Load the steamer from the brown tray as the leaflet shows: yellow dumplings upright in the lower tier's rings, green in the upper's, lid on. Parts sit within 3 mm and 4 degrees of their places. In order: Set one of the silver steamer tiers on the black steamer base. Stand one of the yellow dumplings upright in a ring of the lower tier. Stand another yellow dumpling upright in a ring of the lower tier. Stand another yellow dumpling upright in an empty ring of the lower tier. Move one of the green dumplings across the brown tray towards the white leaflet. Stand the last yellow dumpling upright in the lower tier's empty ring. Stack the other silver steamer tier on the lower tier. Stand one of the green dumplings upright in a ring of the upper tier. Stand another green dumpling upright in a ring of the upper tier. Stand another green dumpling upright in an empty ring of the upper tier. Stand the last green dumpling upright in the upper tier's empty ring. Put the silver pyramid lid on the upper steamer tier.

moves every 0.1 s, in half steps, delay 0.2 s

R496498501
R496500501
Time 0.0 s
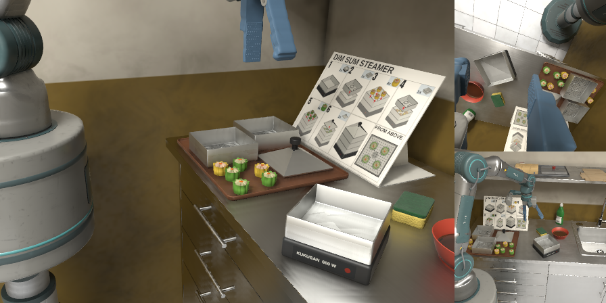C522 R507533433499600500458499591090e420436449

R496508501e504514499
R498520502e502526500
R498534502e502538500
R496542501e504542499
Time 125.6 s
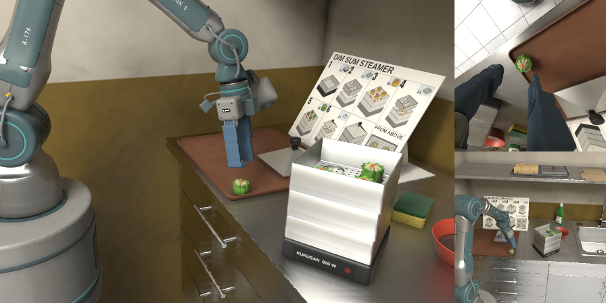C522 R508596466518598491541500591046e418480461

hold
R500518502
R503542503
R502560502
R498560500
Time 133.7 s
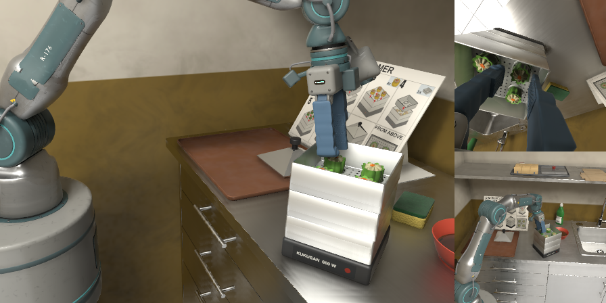C522 R546572426517598489553500585045e441492448

R493498506
hold
hold
R497494503
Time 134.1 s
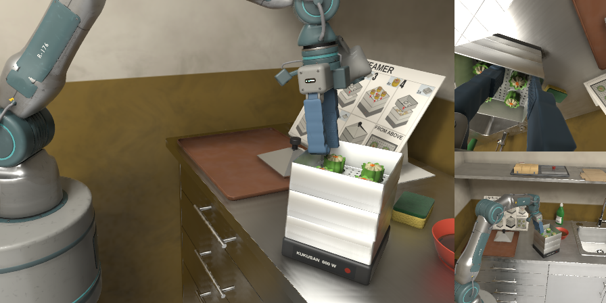C522 R544572428517598489553501585045e440491448

R501482496
R506466489
R507454486
R506452490
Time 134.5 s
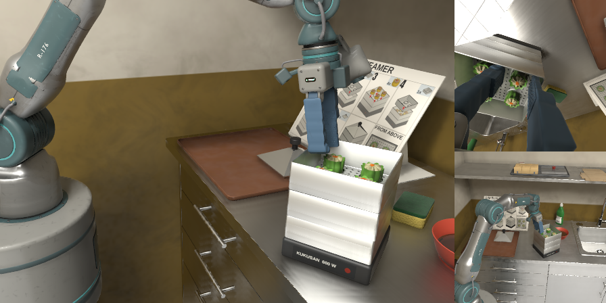C522 R545570427517598489553500585045e441492448

R503466495
R500486500
hold
hold
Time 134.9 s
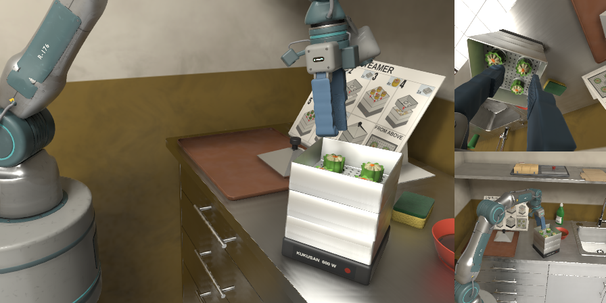C522 R546562426517598489553500585045e441492447

R496484511500496498500
R495472526500492498500
R494480555500484498500
R495500581497474497500
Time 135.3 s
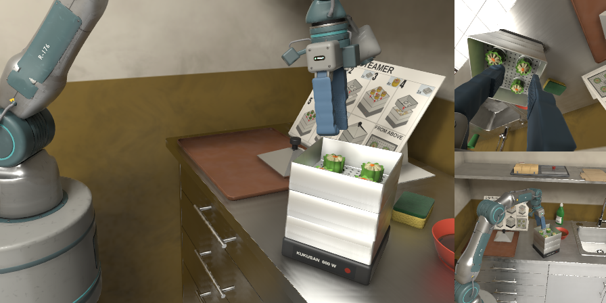C522 R546562426517598489552500585045e441492448

R495518597497468497500
R492530602499466496500
R492534604499466496500
R492534604499466496500
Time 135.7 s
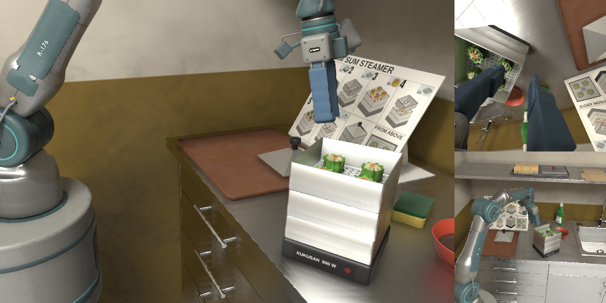C522 R545562444521597491534501594045e437489455

R495534606501466496500
R494536604501466496500
R492536604501466496500
R493534606503466495500
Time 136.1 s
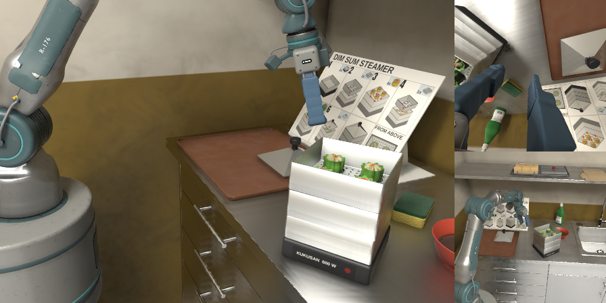C522 R545569463525597496513501599045e435488460

R493534606503466495500
R492536604501466496500
R492536604501468496500
R491534600503468495500
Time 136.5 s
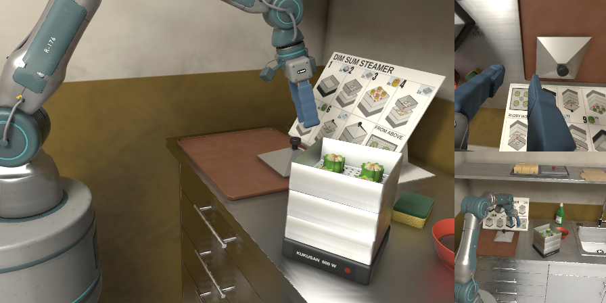C522 R543578488528596504485500599045e436489468

R493526581503474495500
R494516557503482497500
R496506528502490498500
R498500509502496500500
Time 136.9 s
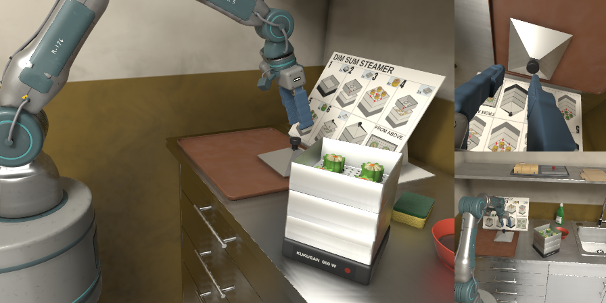C522 R542585507530595511465501593045e438491474

hold
hold
hold
hold
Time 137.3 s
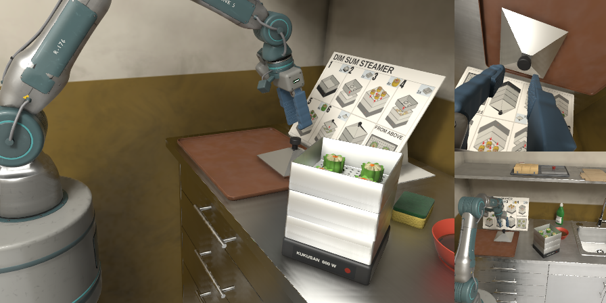C522 R542586509530595512462500592045e438491474

hold
R498496498
hold
R498498498
R498498498
hold
R498508498
R498528500
R498546500
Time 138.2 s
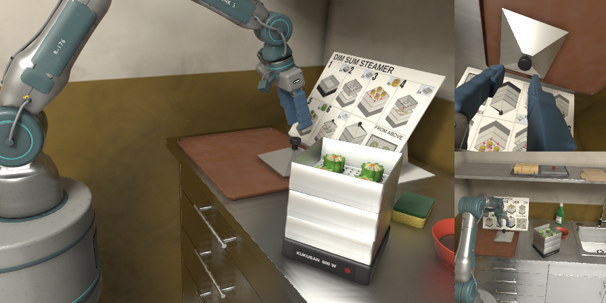C522 R542586509529595513462500592045e438491474

R500556498
R499548496
R499530496
R497514497
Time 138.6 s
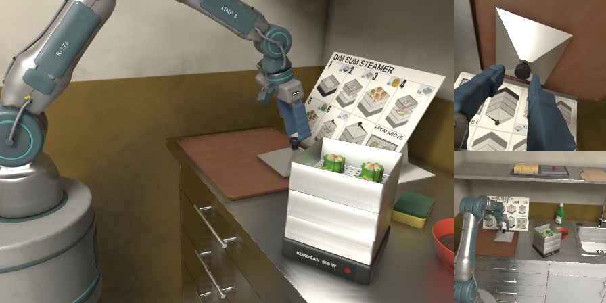C522 R542597509529595512462500592045e442494475

hold
hold
R498498498500500500477
hold
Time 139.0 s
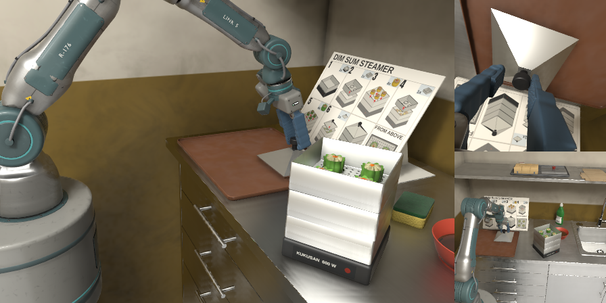C522 R542600508529595513462500592045e442495475

hold
hold
hold
hold
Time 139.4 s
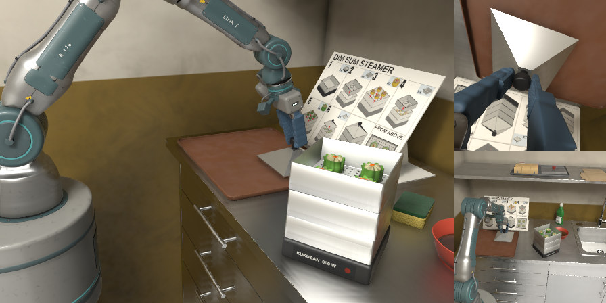C522 R542600508529595513462499592028e442495475

R498494500498500498492
R498480500
R498462500
R498452500
